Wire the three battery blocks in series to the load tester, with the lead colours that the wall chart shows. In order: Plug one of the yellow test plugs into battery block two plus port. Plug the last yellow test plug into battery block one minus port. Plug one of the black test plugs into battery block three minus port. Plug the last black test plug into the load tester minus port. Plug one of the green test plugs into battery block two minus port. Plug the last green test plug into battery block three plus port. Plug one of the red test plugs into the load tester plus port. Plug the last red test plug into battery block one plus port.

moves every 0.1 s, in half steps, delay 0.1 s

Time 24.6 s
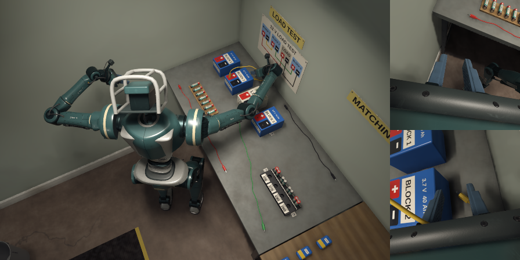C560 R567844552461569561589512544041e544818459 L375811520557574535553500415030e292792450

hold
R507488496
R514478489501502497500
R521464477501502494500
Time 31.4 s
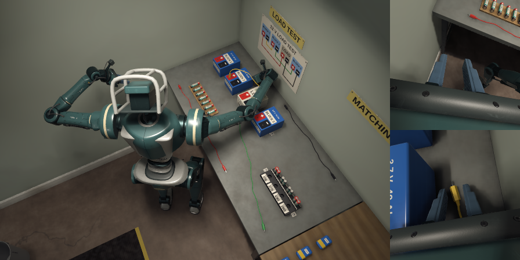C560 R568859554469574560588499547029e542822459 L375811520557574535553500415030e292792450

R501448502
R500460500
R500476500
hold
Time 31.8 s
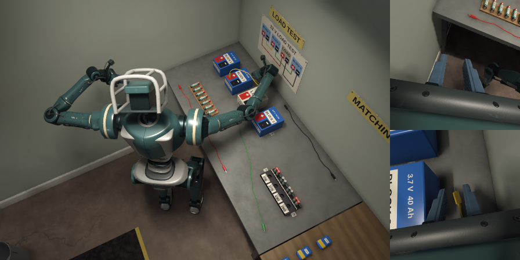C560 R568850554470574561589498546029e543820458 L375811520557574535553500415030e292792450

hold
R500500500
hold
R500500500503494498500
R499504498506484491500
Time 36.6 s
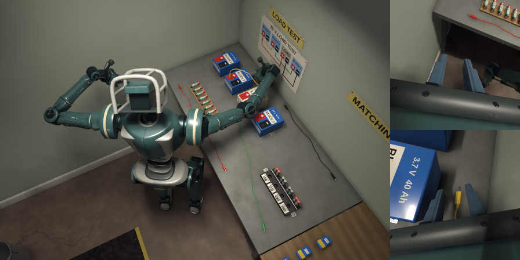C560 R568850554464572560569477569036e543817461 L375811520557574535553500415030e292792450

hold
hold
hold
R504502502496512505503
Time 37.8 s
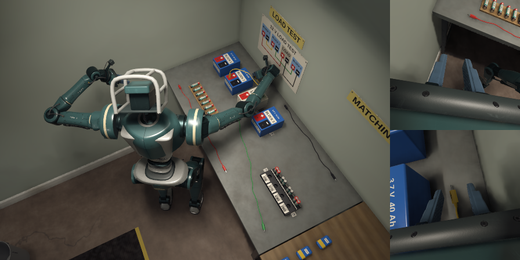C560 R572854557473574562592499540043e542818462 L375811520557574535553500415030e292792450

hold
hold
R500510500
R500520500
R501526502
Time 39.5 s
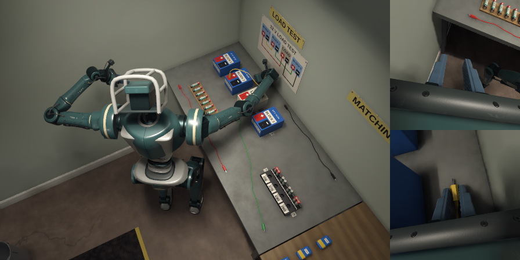C560 R573862557473574562591499540014e540819465 L375811520557574535553500415030e292792450

hold
hold
R500488500
R497474499
R494450499
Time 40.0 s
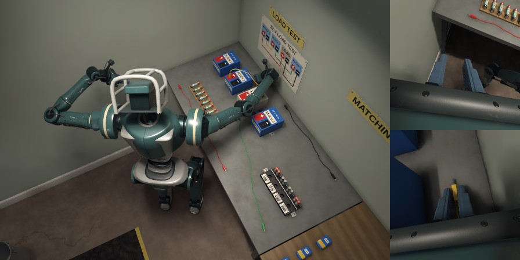C560 R573861557473574562591499540013e540819464 L375811520557574535553500415030e292792450

R493432497
R488414496502500499500
R478404493502498496500
R467398486505496492500e518500472
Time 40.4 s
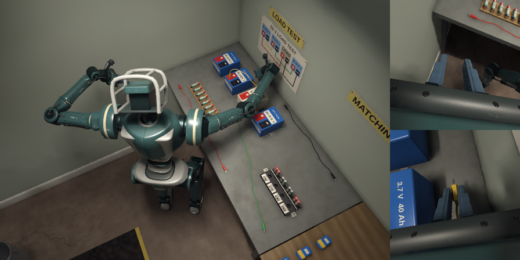C560 R571848556474574562592498540013e543817461 L375811520557574535553500415030e292792450

R456394483507494486500
R446404487510490475500
R440416496514484462500
R439436509513480446500
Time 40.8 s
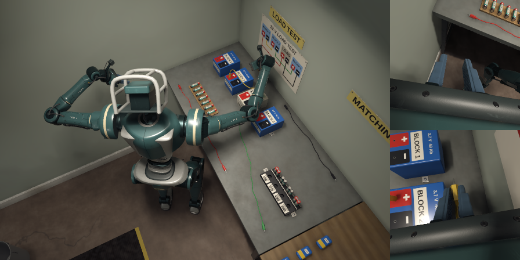C560 R562826553480573565589486544013e547817454 L375811520557574535553500415030e292792450

R440450522512476435500
R440458529507474426500
R440464532500474423500e484484541
R439472530490474423500e475482554
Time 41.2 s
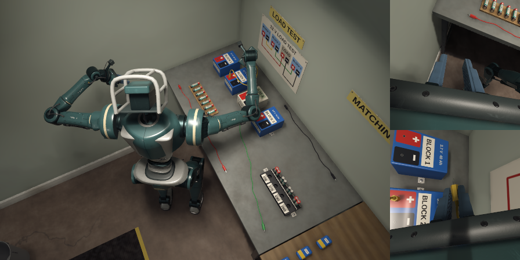C560 R549814557503572569564446554013e548814455 L375811520557574535553500415030e292792450

R438484526482474424500
R438498521474476424500
R435512518468476428500
R433522517459478433500e459454562
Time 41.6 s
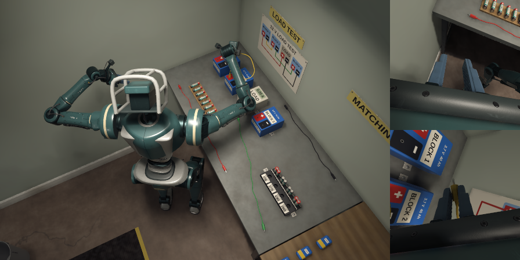C560 R536811562532570564515430570013e542810467 L375811520557574535553500415030e292792450

R433528517453478438500e456430564
R439532516450480444500e448430563
R446540516448482453500e438436559
R461548513453486464500e439454549
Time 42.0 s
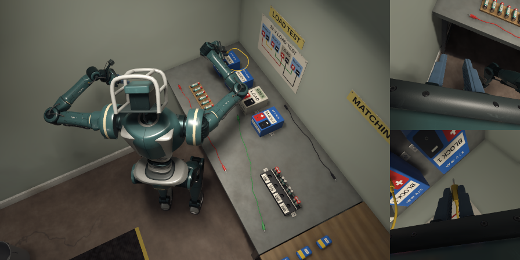C560 R522816566556568548475459588013e532798480 L375811520557574535553500415030e292791450

R475554509461490473500e447472537
R487560506471492481500e462496522
R496556505478494488500
R499544503486496493500
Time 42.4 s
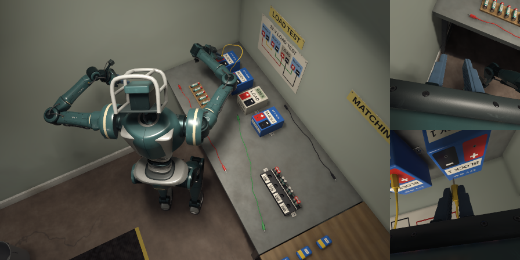C560 R516828569568566533462493592013e521791489 L375811520557574535553500415030e292792450

R498528501492498495500
R500512500496498498500
R500504500
hold
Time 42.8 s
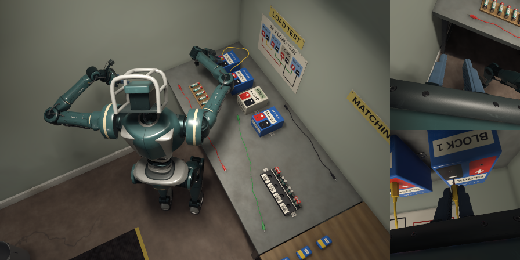C560 R515834569570566529460502592013e518794490 L375811520557574535553500415030e292791450

hold
hold
hold
hold
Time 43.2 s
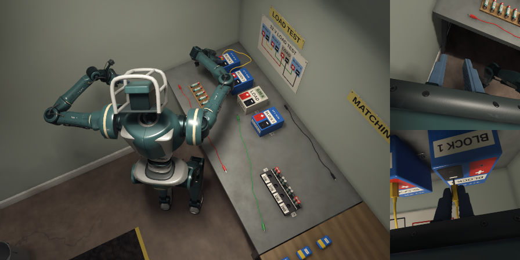C560 R515834569569566529460502592013e518794490 L375811520557574535553500415030e292791450

hold
hold
hold
hold
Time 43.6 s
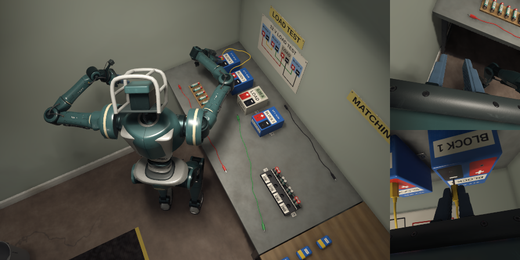C560 R515834569569566529460502592013e518794490 L375811520557574535553500415030e292791450

R498506497
R495512496
R496516498
R499516498
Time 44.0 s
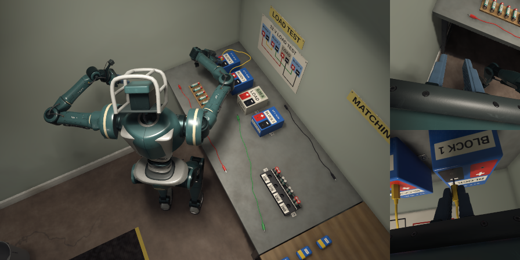C560 R515835569569566529460502592013e518794490 L375811520557574535553500415030e292791450

R499514498
R500512500
hold
hold
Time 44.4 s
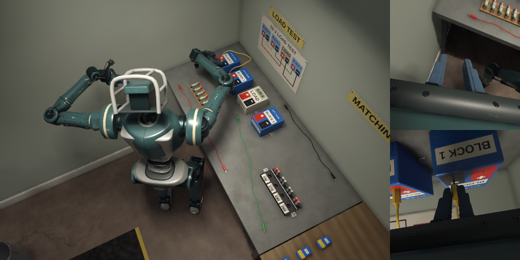C560 R515837568570565530460501592013e518795490 L375811520557574536553500415030e292791450

hold
R499508498
R498504497
R498506497
R499506498
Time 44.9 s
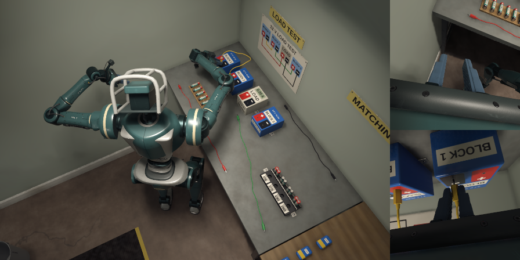C560 R514838568570566529460502592013e518796490 L375811520557574535553500415030e292792450

hold
hold
hold
R500510500
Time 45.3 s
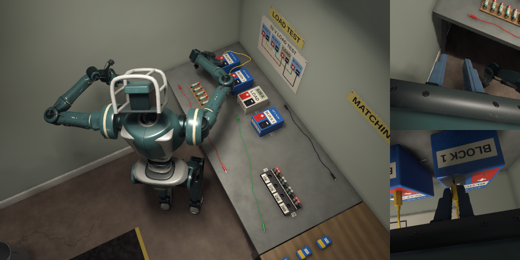C560 R514838568570565530460502592013e518796490 L375811520557574535553500415030e292791450

R499518498
R499526498
R499530498
R501534497
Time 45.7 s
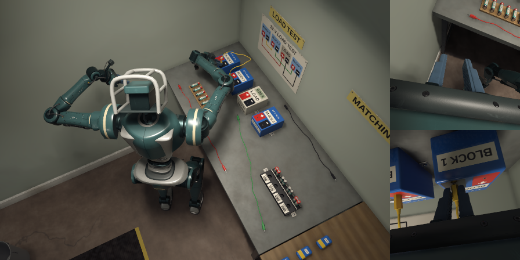C560 R514840568570565530460501592013e518797490 L375811520557574536553500415030e292791450

R501534497
R501536497
R499534498
R499526498
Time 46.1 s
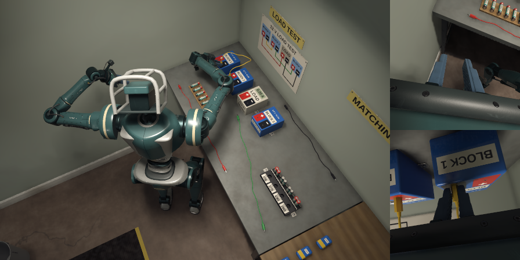C560 R514841568571563531460500592013e517798490 L375811519557574536553500415030e292791450

R501514497
R501506497
R501498497
hold
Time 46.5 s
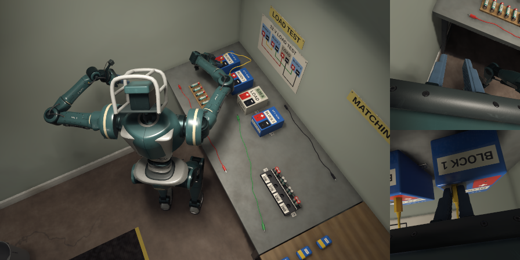C560 R514841568570565530460501592013e518797490 L375811520557574535553500415030e292792450

hold
R499496498
hold
R499496498499502498517
hold
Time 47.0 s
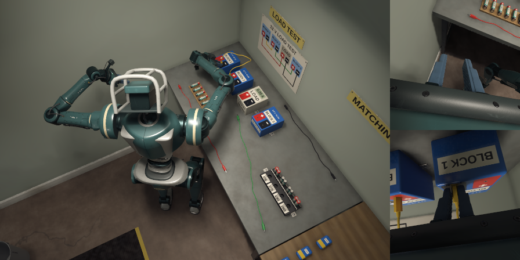C560 R514841568569566529460502591013e518797490 L375811520557574535553500415030e292791450

hold
R500500500
R500500500
R493492497
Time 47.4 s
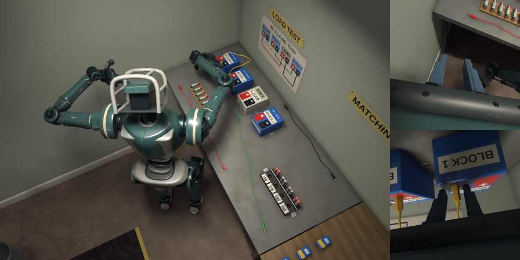C560 R514841568570565529460502592030e518797490 L375811520557574535553500415030e292791450

R487482494
R474464489e496470505
R465448482e498454504
R463430469e502442499
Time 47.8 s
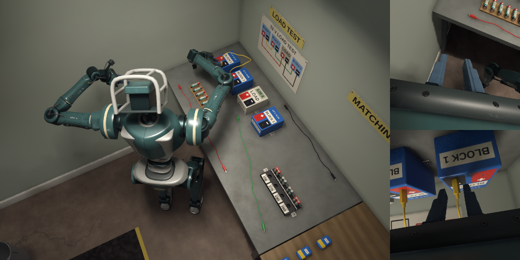C560 R510835566570565529460502592030e517794490 L375811520557574535553500415030e292792450

R468418459e507430493
R477414450e512418485
R483416449e512412478
R492436458e507426478
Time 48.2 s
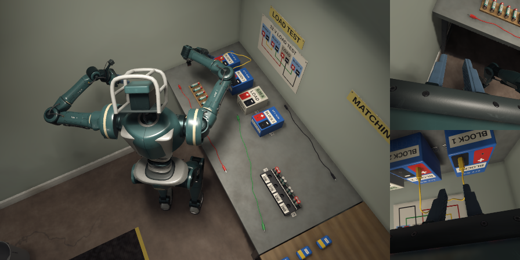C560 R504818557570565529460502592030e519779489 L375811520557574535553500415030e292791450

R497460473e504450483
R500482488e501472490
hold
R500500500
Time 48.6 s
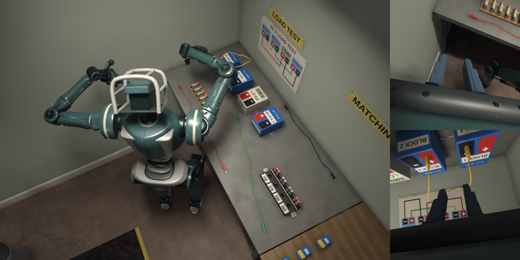C560 R503811552570565529460502592030e520768485 L375811520557574535553500415030e292792450

hold
hold
B497497495
B491492487
B485486477
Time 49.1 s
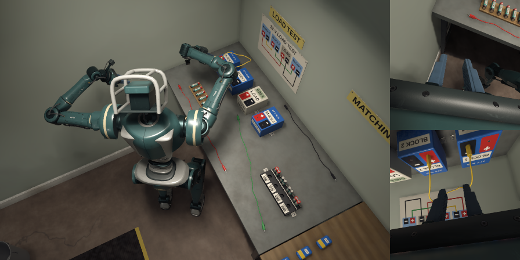C560 R505811551570565528461503592030e520768484 L376811520557574535552500415030e292792450

R503498498501500502500 B480480468
R502500499 B475476460
B470472453
B467469448
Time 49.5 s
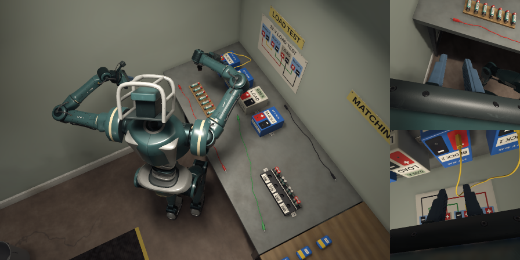C560 R525811531572566521471502596030e532768466 L395811513560574529543500410030e302792452

B465467444
B464466443
B463466443
B464467444
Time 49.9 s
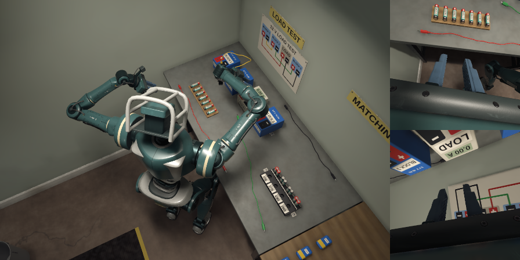C560 R555811495575566509487502599030e550768431 L423811499564574518528500404030e321792455

B466469447
B470472452
B474475458
B479479466
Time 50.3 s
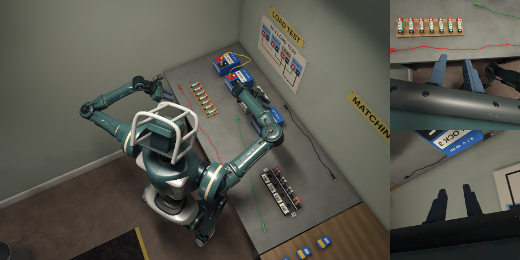C560 R576811458575566497502502600030e562768394 L446811482566575509513500401030e339792454

B485485475
B491491484
B496496493
hold
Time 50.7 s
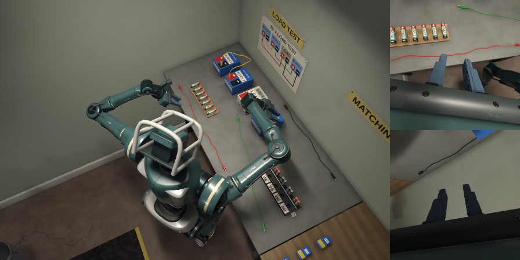C560 R583811441575566492509502600030e565768375 L455811474567574504506500400030e348792452

hold
hold
hold
hold
R507502493507508500500e501492494
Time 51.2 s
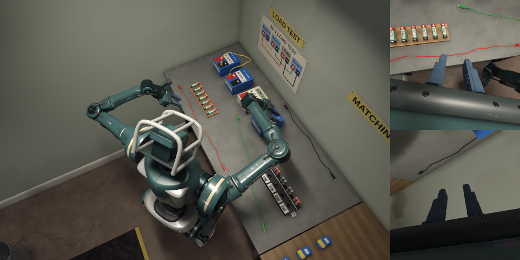C560 R583811441575566492509502600030e565768375 L455811474567574504506500400030e348792452

R518504484516520499500e501484487
R535508470531536497500e505480478
R551514457542550494503e514492467
R559516447549562492500
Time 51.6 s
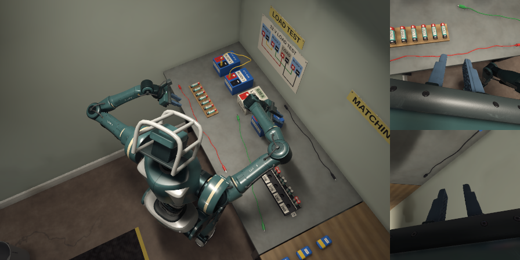C560 R587812438574566489523490597030e566765372 L455811474567574504506500400030e348792452

R564518444556568490500
R567518442556570487500
R566518440555570486503
R566518443556570483500
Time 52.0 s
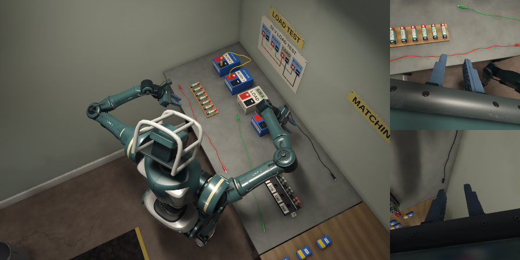C560 R600815426571567480561454564033e571768364 L455811474567574504506500400030e348792452

R566518443555572481500
R567518442554572480500
R565518441552572478500
R562520441551572476500
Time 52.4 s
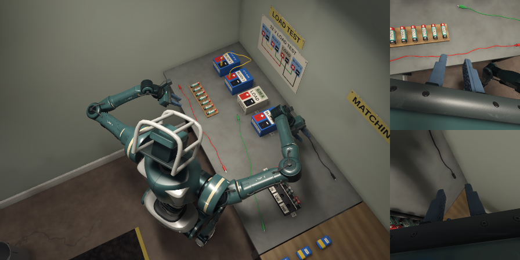C560 R614819414567569471572431503036e575774355 L455811474567574504506500400030e348792452

R559524440550572475503
R556528440549572473500
R551534439548572471500
R547536436547572470500
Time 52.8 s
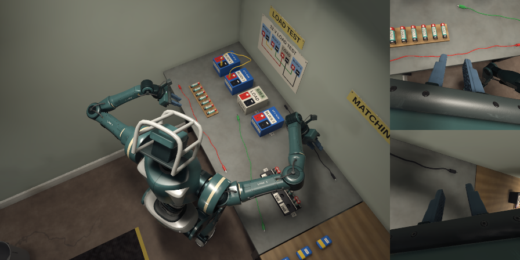C560 R627824401561570462545431444039e578780349 L455811474567574504506500400030e348792452

R544538436546572468500
R544538436545572466500e504520473
R545540437543572467500e504518483
R546544446542572466500
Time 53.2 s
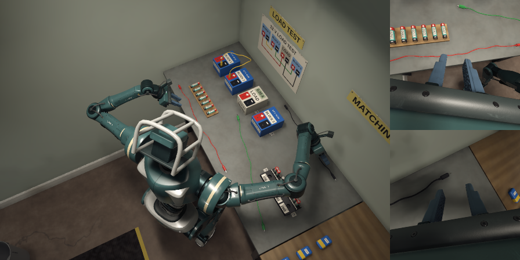C560 R637832387554571455491452413039e579785343 L455811474567574504506500400030e348792452

R548552457541570464500
R550560477539564465500
R549564495535554465500
R538552507526538474500
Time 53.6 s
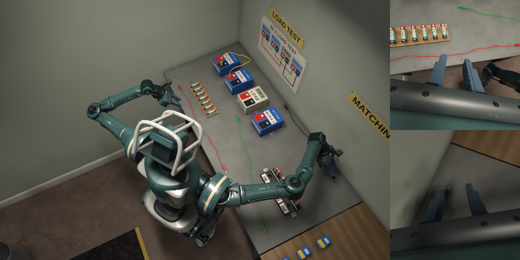C560 R648843378548573451439488422039e579791344 L455811474567574504506500400030e349792452

R525536510515522483500
R513518508508510490500
hold
hold
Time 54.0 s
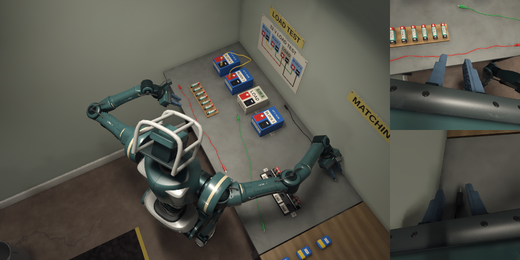C560 R654852379548573451424507436039e578797352 L455811474567574504506500400030e349792452

hold
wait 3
R501500502
hold
hold
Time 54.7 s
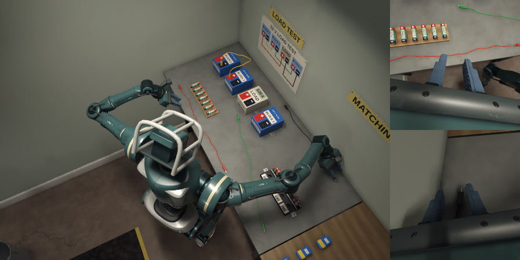C560 R654852380548573451424507435039e578797352 L455811474567574504506500400030e349792452

hold
R498508501
R499518503500498500500
R501530502500496500500
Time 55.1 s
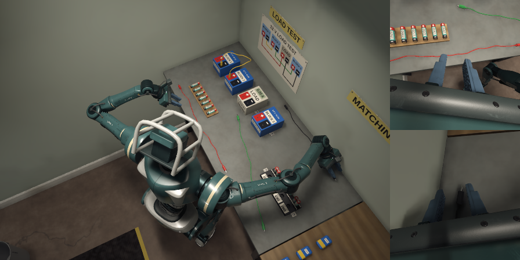C560 R654853380548573451424507435039e578797352 L455811474567574504506500400030e349792452

R501538502500494500497
R501538502
R501530502500498500500
R500520500500498500500
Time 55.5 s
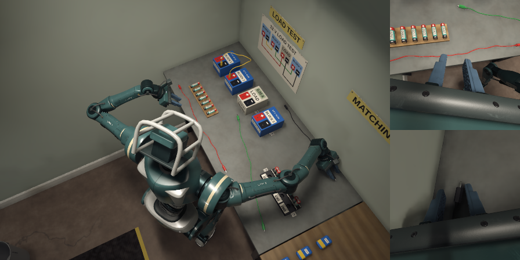C560 R654860380550573453426507433036e577800353 L455811474567574504506500400030e349792452

R500512500
R500506500
hold
hold
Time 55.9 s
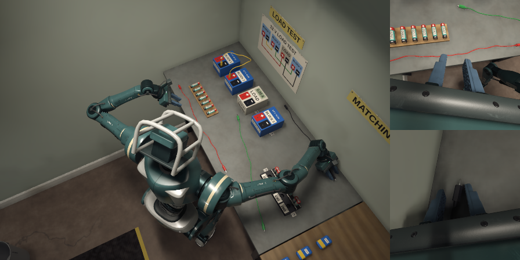C560 R654863380550573453427507432036e577802354 L455811474567574504506500400030e349792452

R500500500500500500464
hold
hold
hold
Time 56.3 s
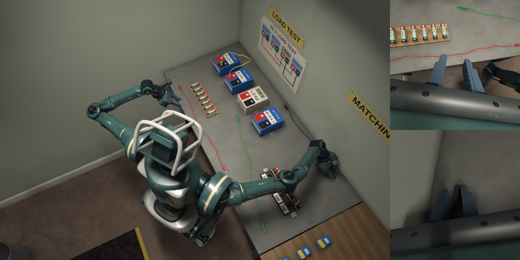C560 R654863380550573453427507432017e577802354 L455811474567574504506500400030e349792452

hold
hold
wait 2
R495494492
R488486482
